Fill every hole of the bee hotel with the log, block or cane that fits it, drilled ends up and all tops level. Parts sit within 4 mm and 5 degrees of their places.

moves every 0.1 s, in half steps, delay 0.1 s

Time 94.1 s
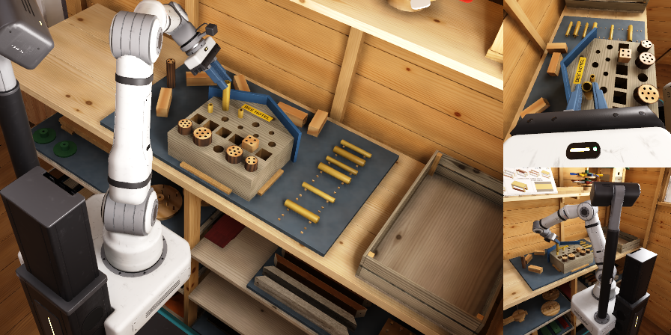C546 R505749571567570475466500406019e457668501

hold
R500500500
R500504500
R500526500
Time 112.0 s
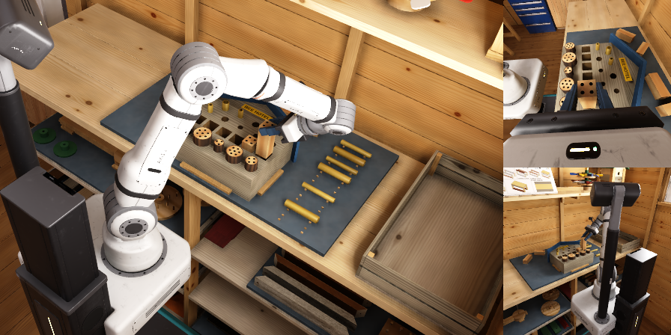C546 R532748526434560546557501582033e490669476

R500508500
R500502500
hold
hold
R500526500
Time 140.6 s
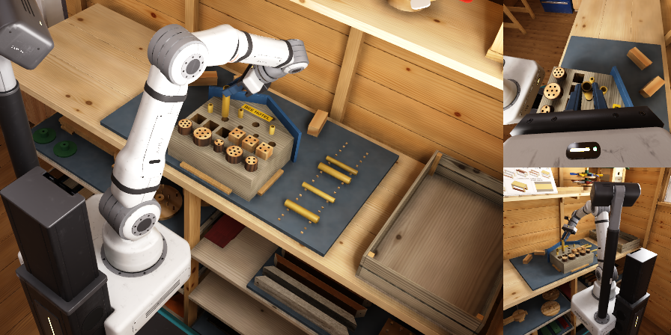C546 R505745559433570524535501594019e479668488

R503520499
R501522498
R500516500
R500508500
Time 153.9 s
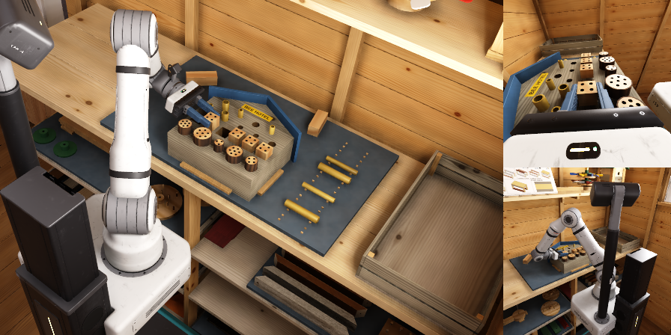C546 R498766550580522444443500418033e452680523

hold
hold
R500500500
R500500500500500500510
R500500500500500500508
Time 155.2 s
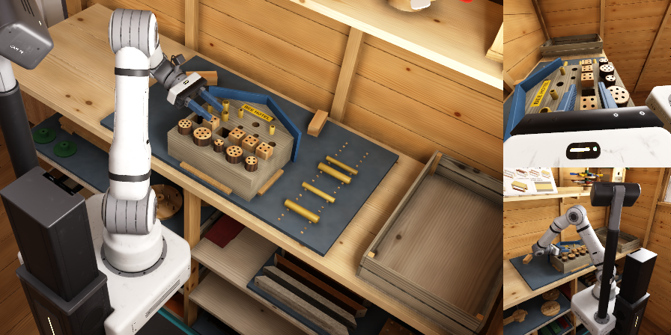C546 R500757548578528445443500418041e453675516

R550492471520500528500
R552496470521500530500
R552498472521500530500
R551498474523500531500
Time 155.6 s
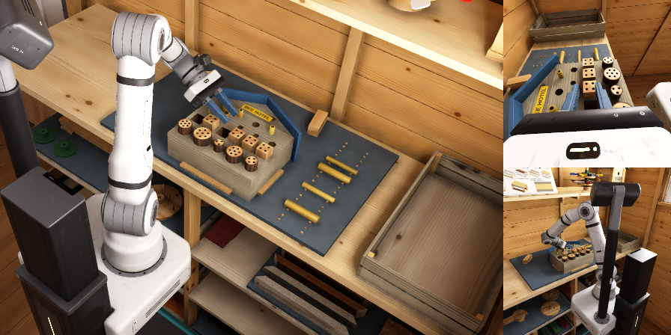C546 R511755543570552450442499418030e458668500

R549498473523500531500
R549500473522500528500
R549502473522500528500
R549502473521500530500
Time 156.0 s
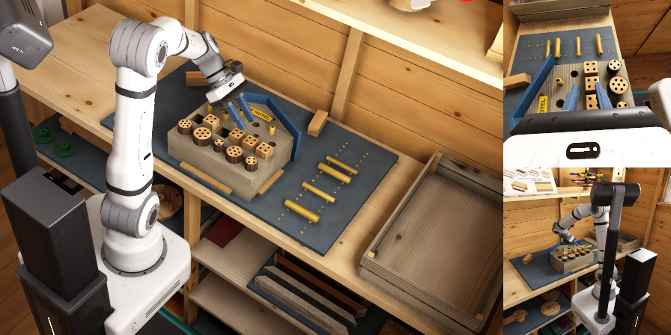C546 R522755536555574461442499418030e460664486

R549500473521500530500
R548502475521500530500
R548504475522500528500
R550504475522500528500
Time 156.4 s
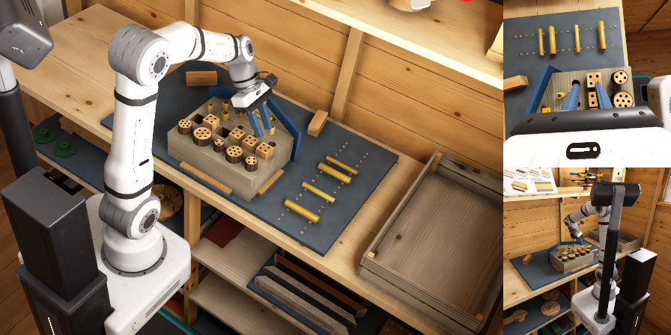C546 R533756531535590474442499419030e462663478

R548504475521498530500
R548508475521498530500
R548512475521500530500
R548520475521500530500
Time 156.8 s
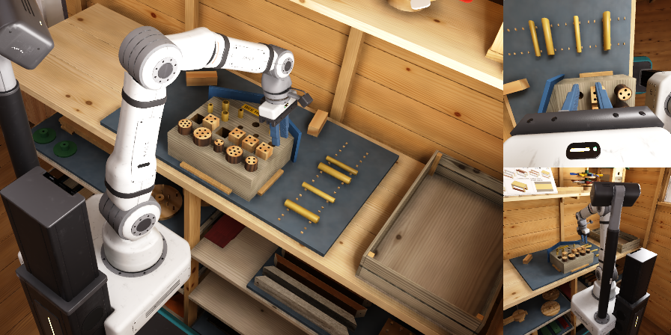C546 R544758525513599490442499418030e467663477

R548530475522500528500
R546534474522500528500
R546534474521500530500
R548532475521500530500
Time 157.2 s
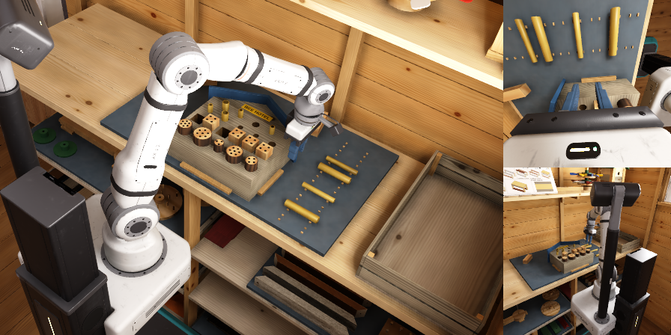C546 R554764519490599506442499419030e480666479

R548532475521500530500
R548532475519500529500
R549532473520500528500
R549534473522500528500
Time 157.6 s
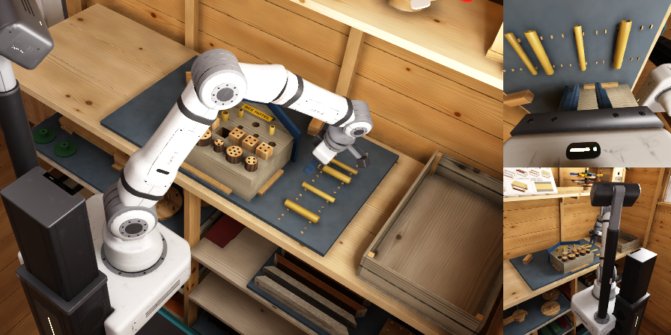C546 R565771513468592521442499419030e500674479

R546534474521500530500
R545534475521500530500
R543532476518500527500
R535534479515500520500
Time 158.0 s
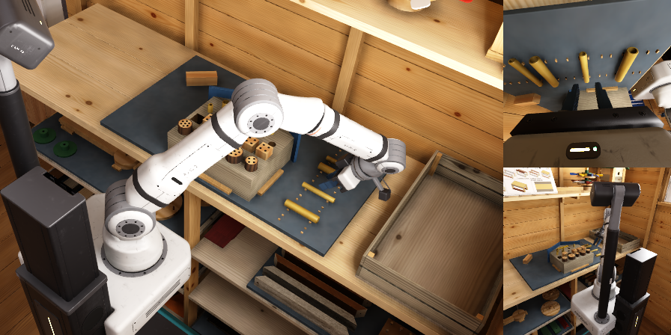C546 R575779508449578535442499418030e520688475

R525532485511500514500
R512520493507500508500
hold
hold
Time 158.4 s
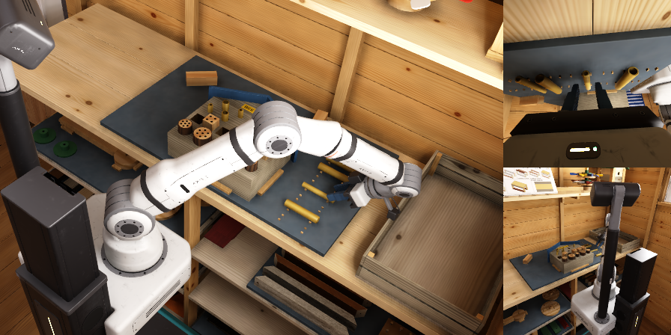C546 R580784505441570541442499418030e531700473

hold
R499510502
R499520502
R500524500
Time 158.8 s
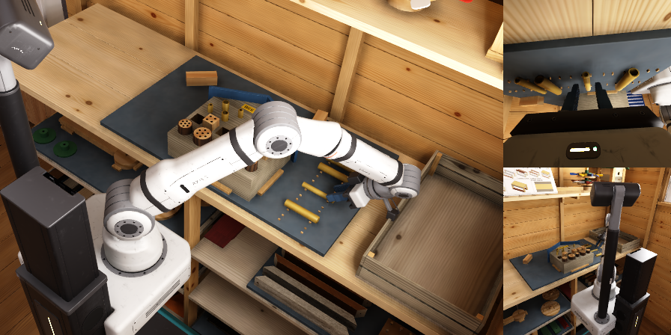C546 R580785505442570541442499418030e531700473

R500520500498500499493
R500514500
R500510500
hold
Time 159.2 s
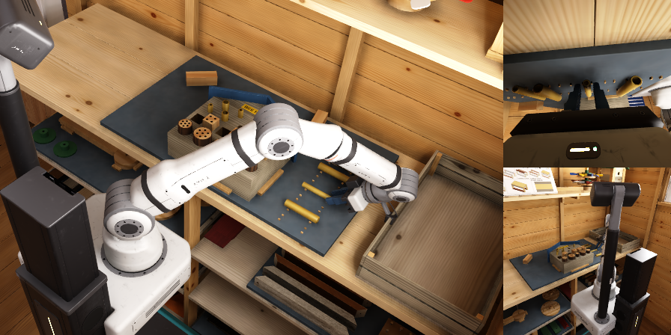C546 R580789505442571540442499418023e532702473

hold
R500498500500500500477
hold
R500500500
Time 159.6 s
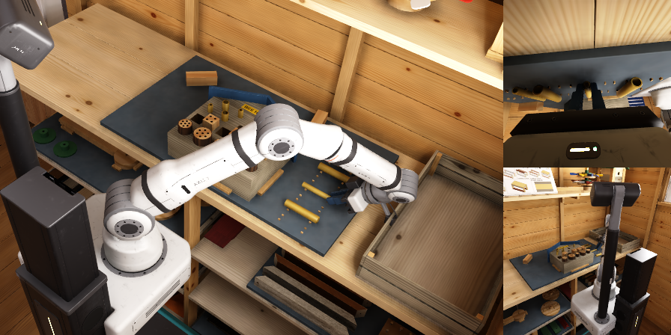C546 R580790505442571540442499418014e533702473

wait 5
R500502500
hold
hold
R493470505497500496500
R483438512494500490500
R471418519487498480500
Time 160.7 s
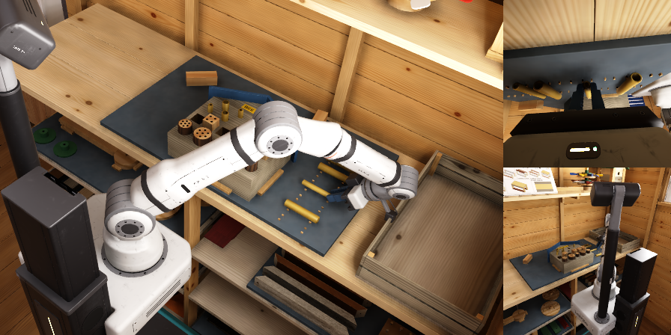C546 R579786506443572539442499418013e531700473

R464416524483498476500
R461416530482500473500
R459418529480500472500
R459418529480500472500
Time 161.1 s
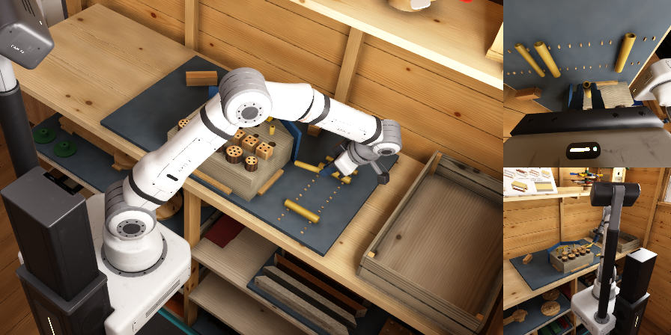C546 R571767512458586529442499418013e514683476

R461422530480500472500
R459436529480500472500
R459454529480500472500
R461466530480500472500
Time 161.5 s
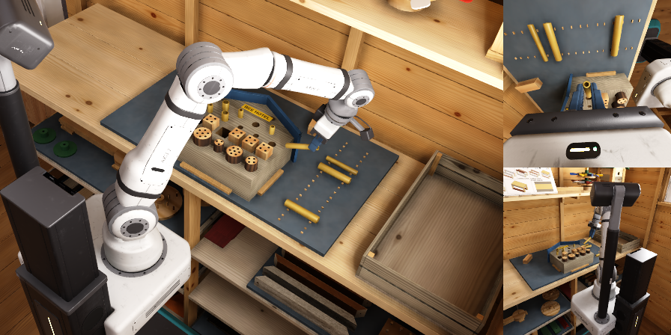C546 R563753517475596516442499418013e493671478

R461472530480500472500
R459476529480500472500
R459480529479500470500
R459482529479500470500
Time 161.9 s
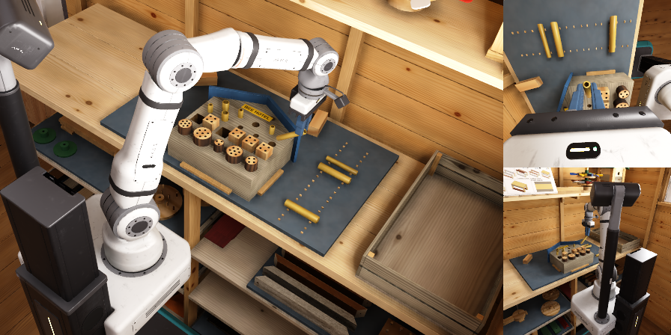C546 R554746525499600499442499418013e477665479

R458484531480500472500
R458486531480500472500
R459488529481500471500
R459490529479500470500
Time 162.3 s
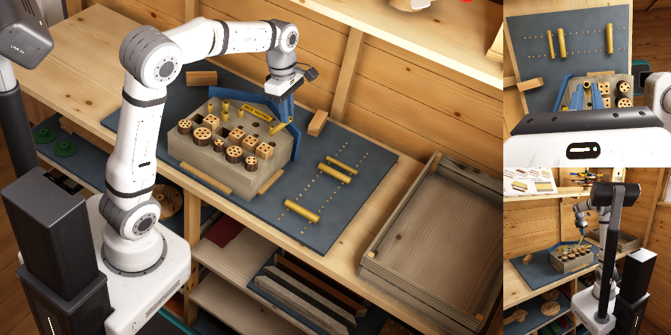C546 R546743531519597485442499418013e467663478

R458492531478500472500
R458496531480500472500
R459498529480500472500
R459502529480500472500
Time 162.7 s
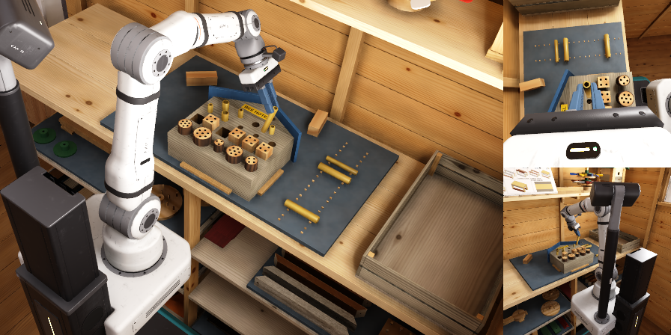C546 R535741538543585469443499418013e462663480

R462508528481500475500
R472518522485500480500
R481522515491500487500
R490516506495500493500
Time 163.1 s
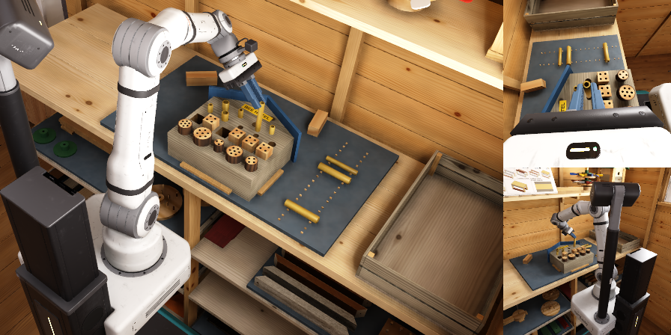C546 R528744544557572460443499418013e462664487

hold
hold
hold
R499510502
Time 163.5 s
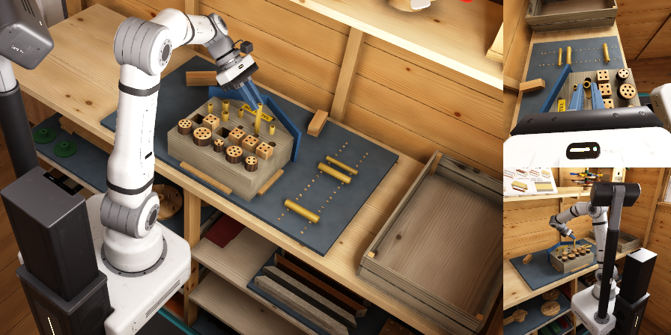C546 R527745544558570459443499418013e462665489

R499520502
R500522500
R500518500
hold
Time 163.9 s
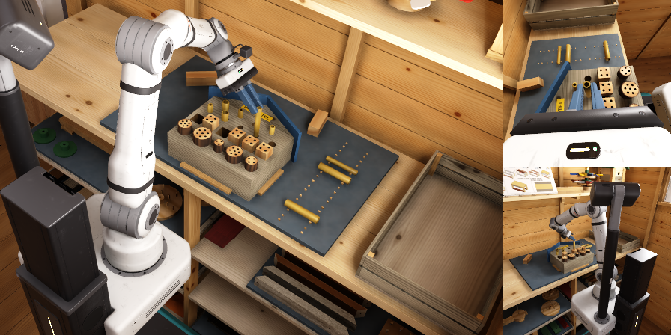C546 R527749544558570458443499418013e462665490

hold
hold
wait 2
R500526500
R498554499
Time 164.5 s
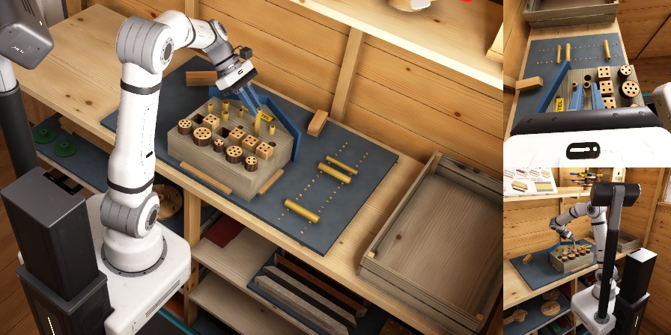C546 R527750544558570458443499418013e463665491

R500568500
R500566500
R500552500
R500534500
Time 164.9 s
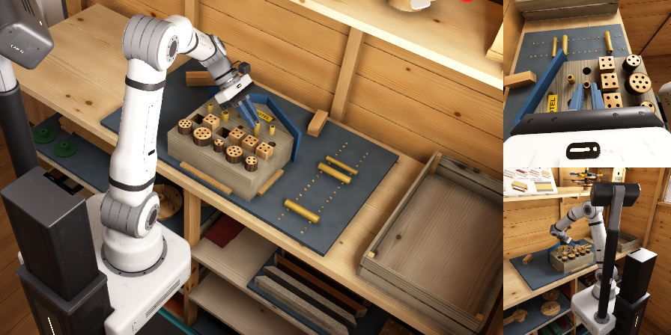C546 R527763544558570458443499418013e465668497

R499516497
hold
hold
hold
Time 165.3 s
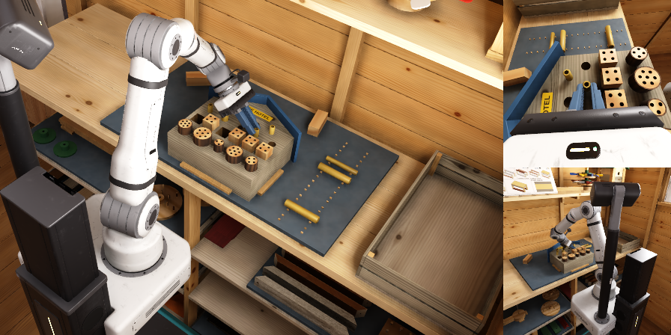C546 R527767544559570459443500418013e466668499

R500500500500500500500
hold
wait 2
R500500500500500500510
R500500500500500500509
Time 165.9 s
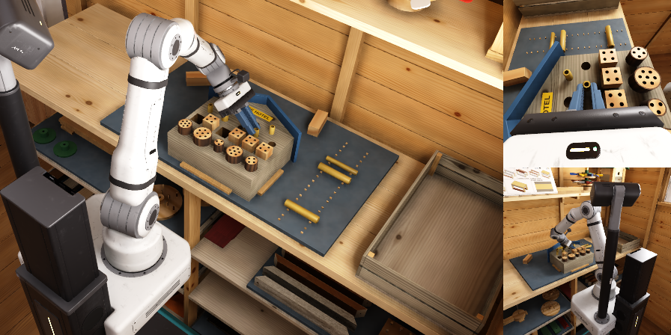C546 R527767544559570459443500418013e466668499

hold
hold
R500498500
R500474500501500503500
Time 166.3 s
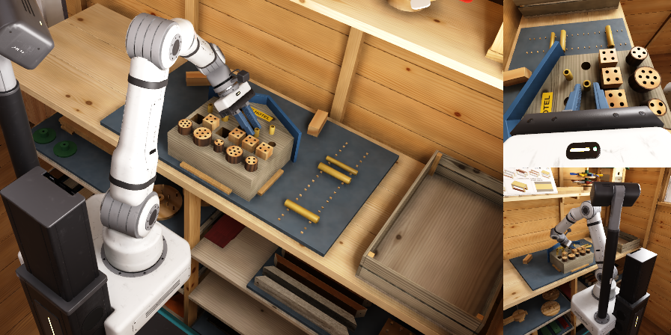C546 R527767544559570459443500418022e466668499

R503444499
R516444494506500510500
R531466491514500518514
R547484485517500524500
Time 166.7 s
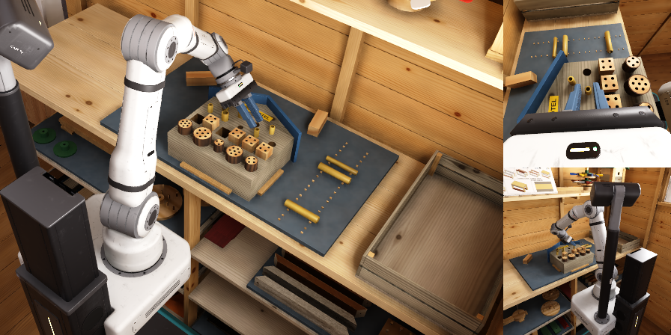C546 R527760544557571459443499418022e465666494

R553490483519500529500
R554492484521500530500
R554496484521500530500
R553498483521500530500
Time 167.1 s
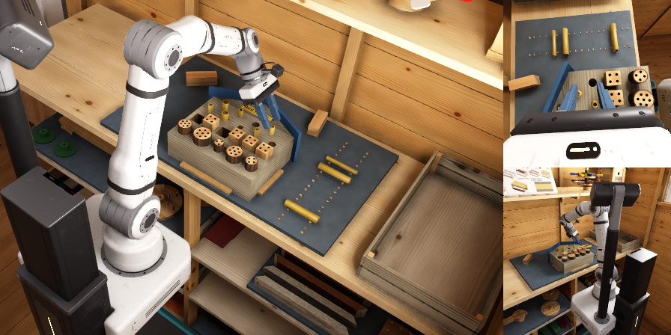C546 R539756540539588472443499418036e468665487

R554498484522500528500
R554498484522500528500
R553502483521500530500
R553506483521500530500
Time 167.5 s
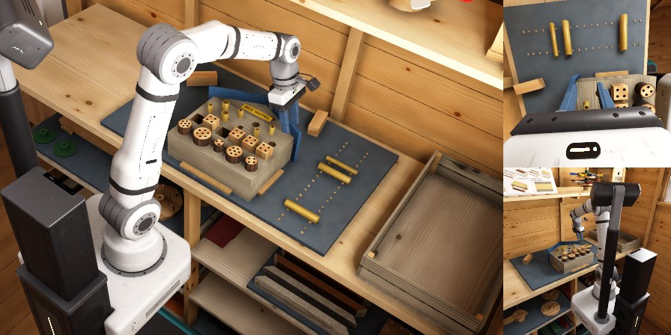C546 R551756537517598487442499418036e475666485

R553510483521500530500
R553518483521500530500
R553528483521500530500
R553536483521500530500
